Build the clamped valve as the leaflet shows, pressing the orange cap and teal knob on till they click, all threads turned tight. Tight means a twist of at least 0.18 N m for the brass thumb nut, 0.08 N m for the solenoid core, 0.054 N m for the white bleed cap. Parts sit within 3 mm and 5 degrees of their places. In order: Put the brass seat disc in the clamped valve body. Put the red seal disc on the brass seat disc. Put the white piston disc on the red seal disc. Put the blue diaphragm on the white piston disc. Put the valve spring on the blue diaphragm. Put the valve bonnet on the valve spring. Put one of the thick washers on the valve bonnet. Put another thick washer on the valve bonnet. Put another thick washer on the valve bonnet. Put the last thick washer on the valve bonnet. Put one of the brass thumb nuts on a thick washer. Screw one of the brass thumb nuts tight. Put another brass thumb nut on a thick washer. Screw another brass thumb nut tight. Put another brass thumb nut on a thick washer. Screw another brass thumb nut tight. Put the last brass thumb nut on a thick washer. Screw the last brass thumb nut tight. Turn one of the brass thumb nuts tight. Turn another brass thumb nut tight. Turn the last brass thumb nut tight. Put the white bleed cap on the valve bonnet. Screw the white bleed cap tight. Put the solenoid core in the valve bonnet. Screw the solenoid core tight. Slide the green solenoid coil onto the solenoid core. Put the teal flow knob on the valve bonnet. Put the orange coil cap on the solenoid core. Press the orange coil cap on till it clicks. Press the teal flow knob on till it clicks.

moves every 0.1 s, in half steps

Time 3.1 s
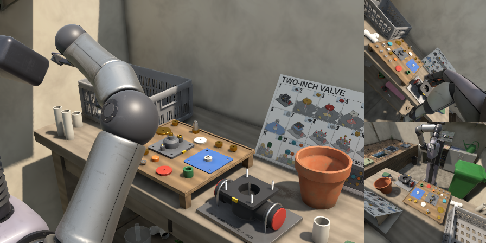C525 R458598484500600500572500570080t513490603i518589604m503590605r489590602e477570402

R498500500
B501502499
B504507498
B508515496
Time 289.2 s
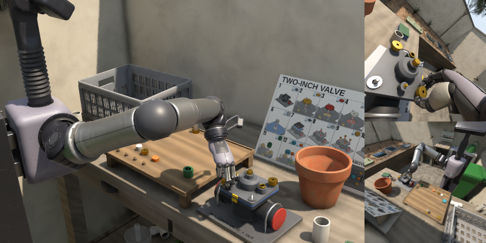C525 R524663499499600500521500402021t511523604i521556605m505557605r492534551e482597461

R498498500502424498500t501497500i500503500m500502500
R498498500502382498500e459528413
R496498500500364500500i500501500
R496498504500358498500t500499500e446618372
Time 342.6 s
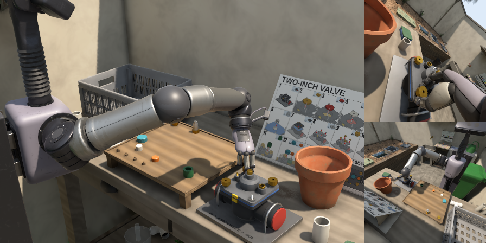C525 R541663514500600500498500400019t511523604i520555605m505555605r492534550e489599485

R498498502500484500500t500498500i500502500m500502500
R498498500500424500500t501497500i500503500m500503500
R496498500500382500500
R496498500500364500500t500498500
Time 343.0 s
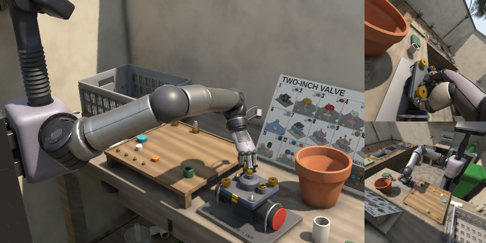C525 R541663514500600500532500405024t511520604i520558605m505557605r492534551e488598482

R496500500500358500500
R496500502500356500500m500502500
R496498504500358498500r500500501
R494496504500358498500
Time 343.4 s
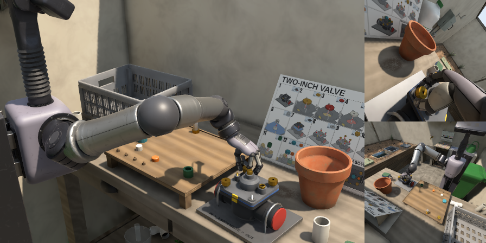C525 R541664514500600500589500454027t511519604i520558605m505559605r492534551e483597464

R496496504500358498500t501500500r500500501
R496498502500364498500i500501500r500500502
R498498502498400498500r500500503
R498498502500440496500
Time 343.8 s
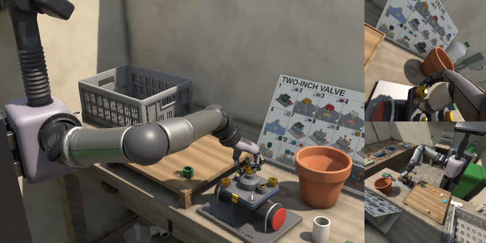C525 R540664514500600500598500518027t512519604i520559605m505559605r492534554e477605448

hold
hold
R498498502500498500500
hold
Rt501504500i500496500m500497500r500500501
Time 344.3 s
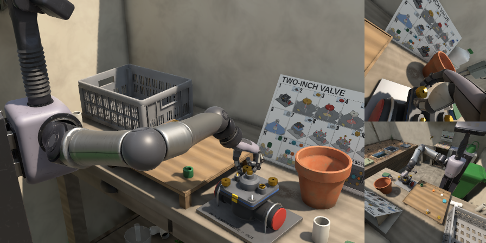C525 R540663514501600500597499525027t512519604i520559605m505559605r492534555e476607445

R500498500498504500500t501505500i500495500m500496500
R500498500498512500500i500495500m500496500e504500504
R498500502500544502500t501500500i500499500m500501500
R498500502500582502500t501507498i499497499m500498499r500500499
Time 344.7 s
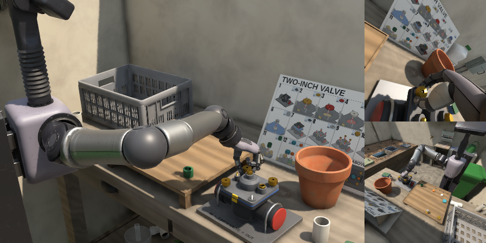C525 R540663514500600500598500519022t513522605i520556606m505557605r492534556e477606447

R498500502500614500500t501515496i499493498m500494498r500500497
R500498502500632498500t501513497m500494498
R500498502500640498500t501512497i499492498m500494498
R500498502500642498500t502513496r500500498
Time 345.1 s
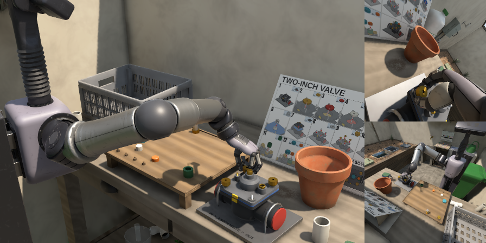C525 R540664514499600500590501456019t512524604i520555605m505555605r492534553e482598461

R500498502498642498500t502514496r500500498
R498498502498642498500t503516495i499492498m500494498r500500498
R498498502498642498500t503518495r500500498
R498498502500636498500t503514496i499494498m500495498
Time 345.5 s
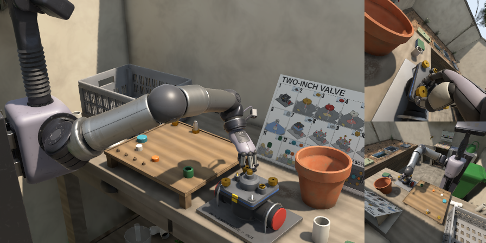C525 R541664514500600500526500403018t511524604i521554605m505555605r492534550e487596479

R498498502500602500500t501505499i499498499m500498499r500500501
R498498502500554500500t500499500i500501500m500501500
R498498500500484500500t500497500i500502500m500502500
R498498500500424500500t501496500i500503500m500503500
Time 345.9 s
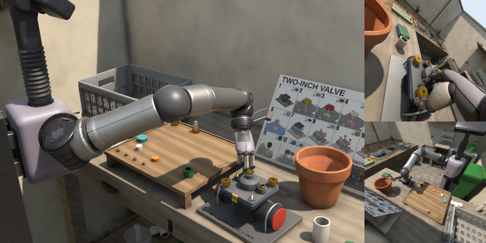C525 R541664514500600500501500400022t511521604i521556605m505556605r492534551e490600487

R496498500500382500500
R496498500500364500500
R498498500500358500500m500503500e469494384
R498498502500356500500m500503500
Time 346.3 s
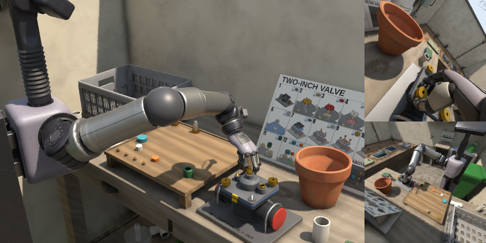C525 R541664514500600500565500424027t512519604i521558605m505559605r492534552e486596474

R496498504500356500500i500501500m500501500r500500501
R494498504500358498500m500499500
R494498504500358498500
R496498502500366498500t501504500i499496500m500497501r500499503
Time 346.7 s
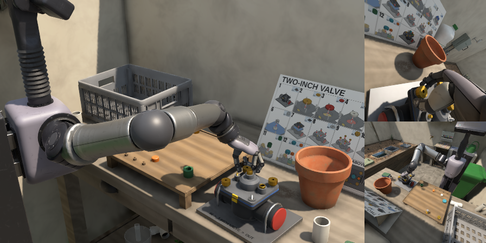C525 R540664514499600500599501490027t512519604i521559605m505559605r492534552e480601455

R498496502500402498500t501505500i499495500m500496501
R498498502500452498500i499495500
R498498504500518498500t500504500i500500499m500496500
R498498504500572500500t500506499i500496499m500497499
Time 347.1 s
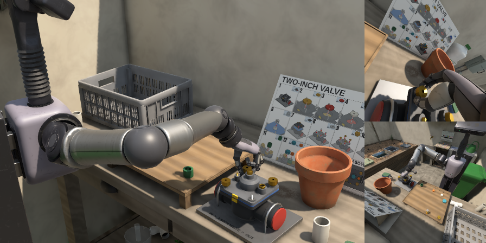C525 R540663514500600500599500513021t512522605i520557605m505556606r492533555e477606447

R498498504500612500500t501513496i499492498m500494497r500500498
R500498502500630500500t503519494i499489497m499491496e542448607
R500498502498640498500r500500497
R500498502498642498500t503519494i498489497m499490496
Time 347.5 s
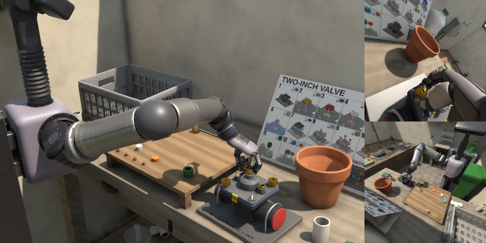C525 R540664514499600500586501448018t512524604i521554605m505554605r492533553e482598461

R498498502498642498500r500500498
R498498502500642498500r500500498
R498498502500642498500
R498498502500636500500t503515496i499493498m500494498
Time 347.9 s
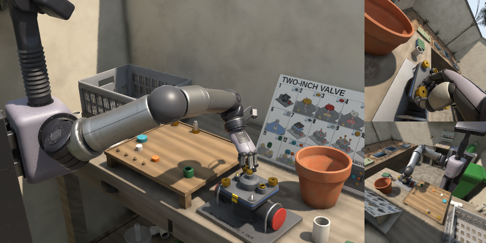C525 R541664514500600500526500403018t511523604i520554605m504554605r492533550e488597479

R498498502498602500500t501505499i500498499m500498499
R498498502498554500500t500499500i500501500m500501500r500500501
R498498502500484500500t500498500i500502500m500502500
R496498502500424500500t501497500i500503500m500503500
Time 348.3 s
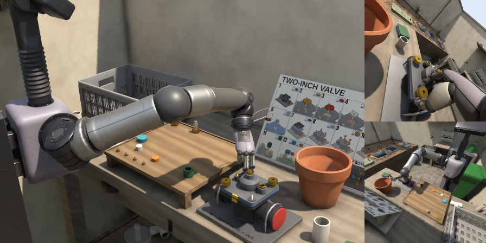C525 R541664514500600500501500400022t511521604i520556605m504556605r492533551e490600487

R496498502500382500500t501497500i500503500
R496498500500364498500m500503500
R498498500500358500500
R496500500500356500500m500503500
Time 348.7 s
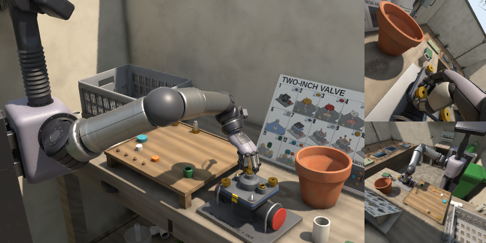C525 R541664514500600500565500424027t511519604i520558605m504558605r492533551e486596474

R496498504500356500500i500501500r500500501
R494498504500358500500m501500500e460546373
R494498504500358498500r500500502
R496498502500366498500t501505500i500496500m501497500r500500504
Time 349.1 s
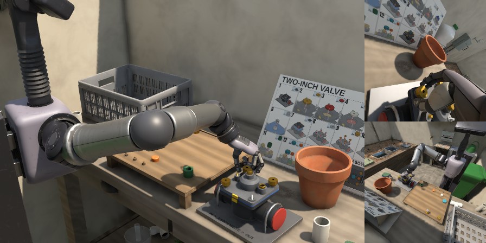C525 R540664514499600500599501490028t511519604i520559605m505559605r492533553e480600455

R498496502500402496500i500495500m500496500
R498496502500452498500t501505500i500495500m500496500
R498498504500518498500t501501500i500499500m499500500
R498498504500572500500t501508498i499496499m500498499r500501499
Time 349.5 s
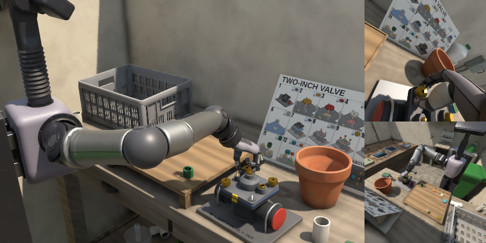C525 R540664514500600500599500513022t512522605i520557606m505556605r492533556e477606447

R498498504500612500500t502516495i499492497m500494497r500500497
R500498502500632500500t502519494i498490497m500492497
R500498502498640498500t502517494m500492497
R500498502498642498500t502518494i498490497m500491497r500500498e541474623
